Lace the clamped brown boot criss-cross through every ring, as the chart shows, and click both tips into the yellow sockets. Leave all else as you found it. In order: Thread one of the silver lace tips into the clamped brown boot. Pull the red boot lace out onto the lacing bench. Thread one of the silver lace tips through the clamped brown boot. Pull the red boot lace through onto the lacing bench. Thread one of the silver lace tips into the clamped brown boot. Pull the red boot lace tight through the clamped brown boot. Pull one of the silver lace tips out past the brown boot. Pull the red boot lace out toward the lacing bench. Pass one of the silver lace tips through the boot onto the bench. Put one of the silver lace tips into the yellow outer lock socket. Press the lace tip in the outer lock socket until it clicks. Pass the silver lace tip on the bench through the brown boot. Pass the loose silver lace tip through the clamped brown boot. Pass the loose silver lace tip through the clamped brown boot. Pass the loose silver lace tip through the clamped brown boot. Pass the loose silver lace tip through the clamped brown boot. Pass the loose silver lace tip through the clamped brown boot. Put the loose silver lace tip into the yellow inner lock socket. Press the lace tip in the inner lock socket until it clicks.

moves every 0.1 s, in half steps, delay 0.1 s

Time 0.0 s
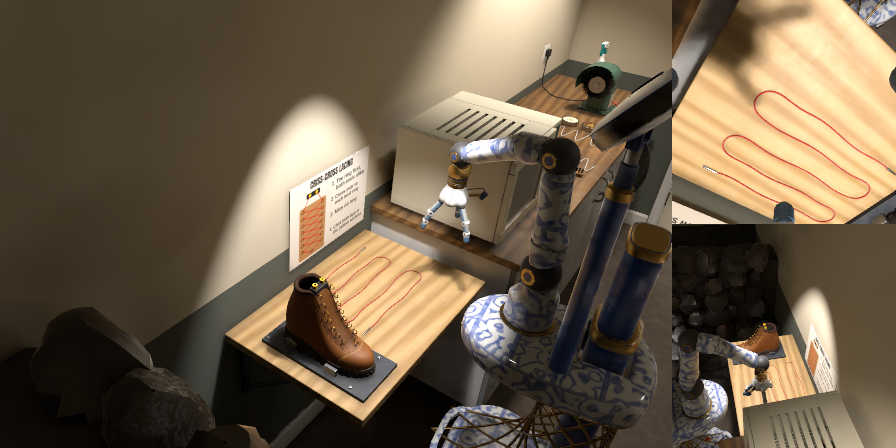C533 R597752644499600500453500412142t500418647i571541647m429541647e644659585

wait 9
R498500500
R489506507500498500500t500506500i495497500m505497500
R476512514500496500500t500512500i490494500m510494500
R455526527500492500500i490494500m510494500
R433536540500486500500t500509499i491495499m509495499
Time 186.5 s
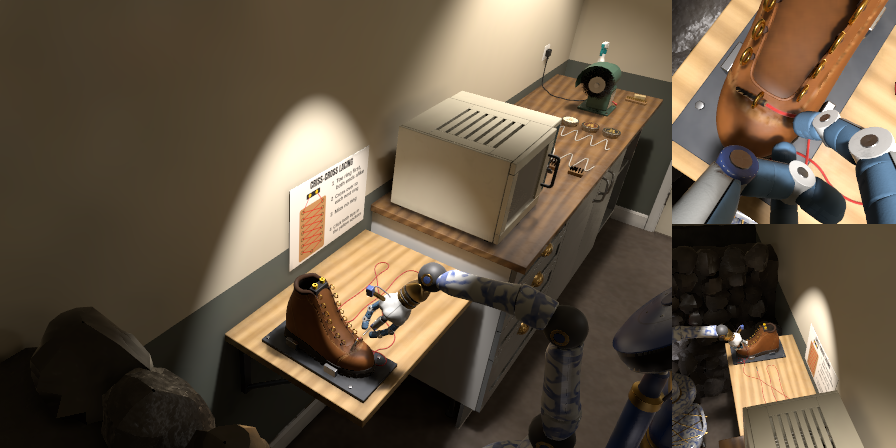C533 R532776546442581507544524587021t500527602i512508648m488507647e636721498

Rt500501499i494496498m506497498
hold
Rt500500501
hold
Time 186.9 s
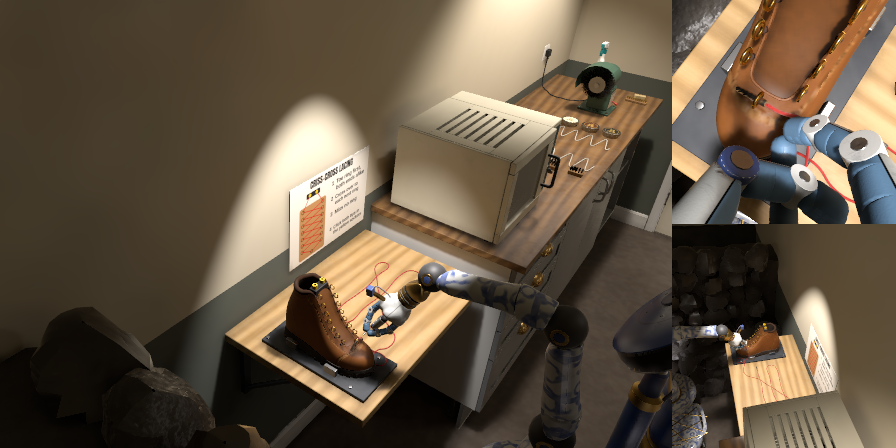C533 R532776546442581507544524587014t500528601i507504646m493504646e636721498

R495504495t500499498
R489510490t500499498
R484516491
R483520496t500500498
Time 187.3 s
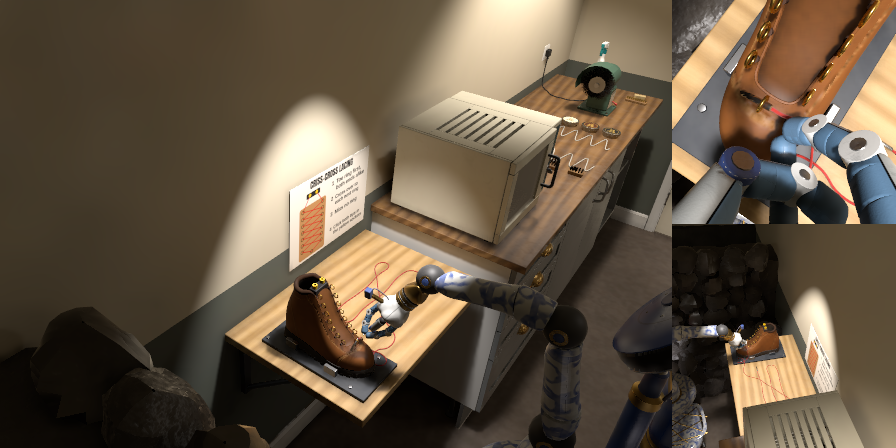C533 R531777545443582507544524587013t500527599i507504646m493504646e636721498

R484522500t500500499
R488520503
R493512504t500500501
Rt500500502
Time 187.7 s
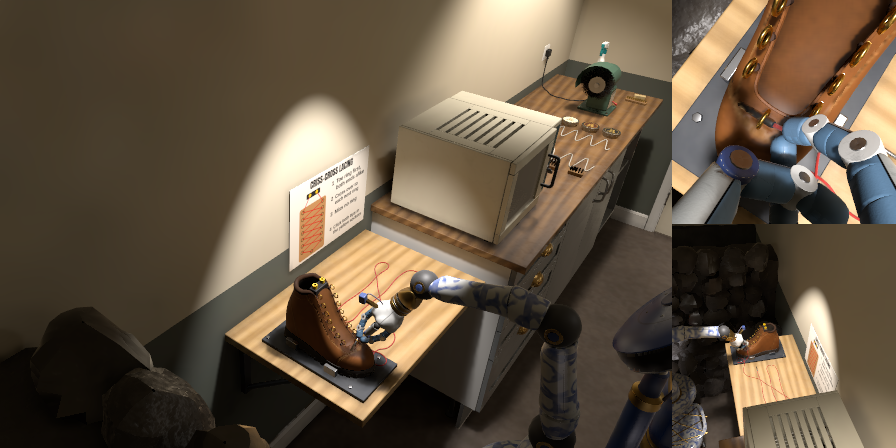C533 R528782545443582507544524587013t500527598i507503646m493504646e633722499

R498498499t500501502
R495498495
R494498493t500500498
R494498493t500499499
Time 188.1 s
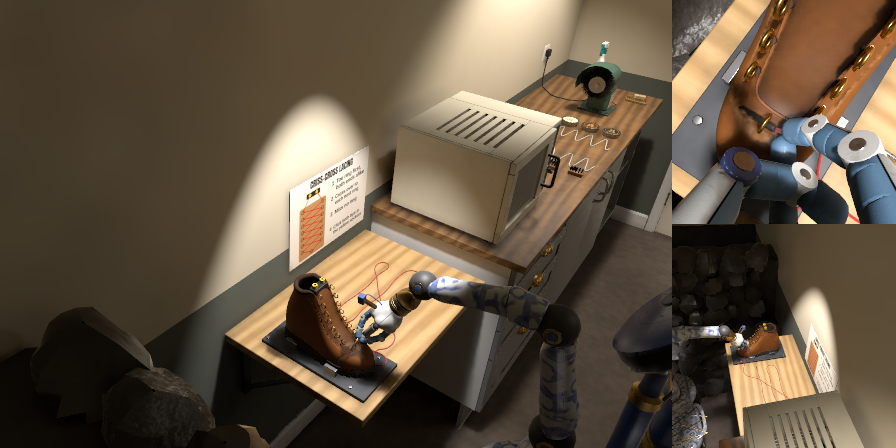C533 R527782544443582507544524587013t500528600i507503646m493503646e633722499

R494498493t500499499
R494500493t500499499
Rt500500499
Rt500501500
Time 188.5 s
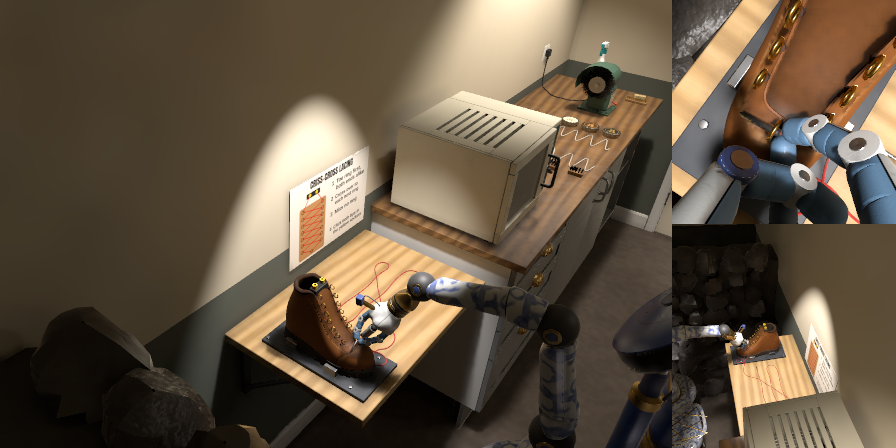C533 R526782543442582507544524587012t500527598i507503646m493504646e633722499

R500500500
Rt500501501
R500498500t500500502
R504492499t500500502
R507486496501502498500t500499499
R506486492505504495500
